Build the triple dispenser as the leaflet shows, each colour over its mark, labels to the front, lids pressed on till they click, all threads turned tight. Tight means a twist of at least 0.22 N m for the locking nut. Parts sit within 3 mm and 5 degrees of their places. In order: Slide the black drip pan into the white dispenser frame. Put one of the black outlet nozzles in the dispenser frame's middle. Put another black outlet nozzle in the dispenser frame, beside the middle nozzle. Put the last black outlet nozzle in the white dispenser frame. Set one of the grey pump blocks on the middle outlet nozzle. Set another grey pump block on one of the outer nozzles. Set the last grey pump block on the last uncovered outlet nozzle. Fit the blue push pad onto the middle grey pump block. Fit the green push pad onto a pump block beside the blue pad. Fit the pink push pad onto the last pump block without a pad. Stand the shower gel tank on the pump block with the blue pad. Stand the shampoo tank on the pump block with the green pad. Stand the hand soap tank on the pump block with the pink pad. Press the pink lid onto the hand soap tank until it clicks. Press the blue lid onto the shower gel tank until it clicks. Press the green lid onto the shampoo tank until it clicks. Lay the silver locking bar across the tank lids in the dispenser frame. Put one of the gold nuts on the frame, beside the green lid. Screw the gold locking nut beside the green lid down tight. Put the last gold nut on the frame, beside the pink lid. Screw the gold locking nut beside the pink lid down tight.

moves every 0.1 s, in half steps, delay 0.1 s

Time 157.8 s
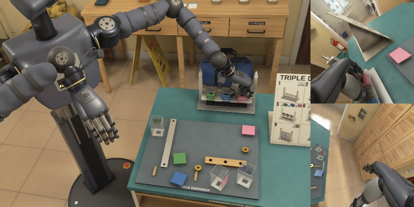C545 R440673402500600500564500424096t515488623i521606624m504606625r487607622l472604602e357642378 L567763514504600501402504520029t516483624i514423626m506456565r490458558l478459552e496675573

L500474500t499500500m500500506r500500504
L500466500m500501505r500500503l500500502
L500470500r500500502
L500480500m500500502r500500502
Lr500500502l500500502
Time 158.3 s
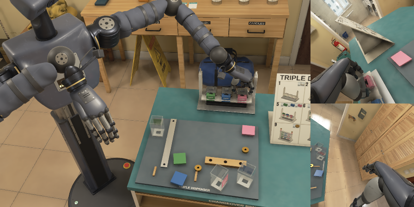C545 R440673402500600500564500424096t515488623i521606624m504606625r487607622l472604602e357642378 L567756514504600501402504520029t515484624i515423626m506457573r490459564l478460557e495674575

L500498500r500500502
hold
Lr500501501l501500501
L500498500
R498490500e500490500 L498488500e500490500
R500474500e500474500 L500472500l500501501e500472500
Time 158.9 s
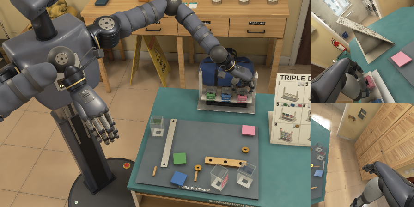C545 R440673402500600500564500424096t515488623i521606624m504606625r487607622l472604602e357642378 L567755514504600501402504520029t515484624i515423626m506456574r490460566l479460559e495673575

R500458500e500458500 L500458500e500460500
R498450500e500454502 L500450498e500456500
R498448500e500454502 L498450500e498456502
R500454500e500458500 L500454500e500458502
R500468500e500464498 L498470500e502462498
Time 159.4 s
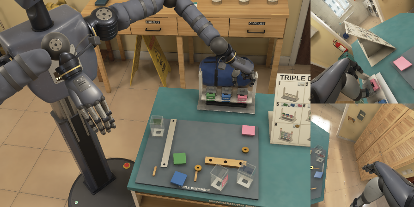C545 R440661402500600500564500424096t515488623i521606624m504606625r487607622l472604602e357632379 L567743514504600501402504520029t515484624i515423626m506456574r490460566l478461560e495664576

R500486500e500478498 L500486500e504476496
hold
hold
hold
hold
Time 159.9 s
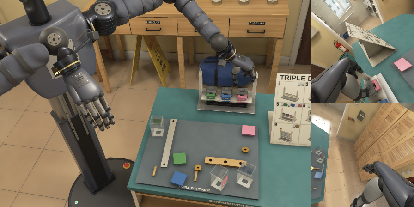C545 R440658402500600500564500424096t515488623i521606624m504606625r487607622l472604602e357627378 L567740514504600501402504520029t515484624i515423626m506456574r490460566l478461560e495658575

L497500490t500504500i500496500
L496502474t500509500i500491500
L494508450
L492512430
L490514405
L486516387500502500500
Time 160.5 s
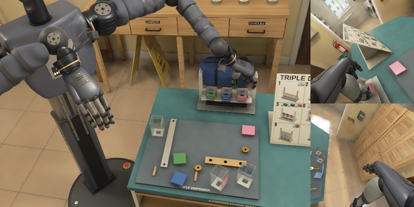C545 R440658402500600500564500424096t515488623i521606624m504606625r487607622l472604602e357627378 L566742505504600501402504520042t515492624i515414626m506456574r490460566l478461560e498661570

L485514377500504500500
L483512373500506500500e532522411
L483506371500510500500
L483502371500512500500
L483502371500514502500
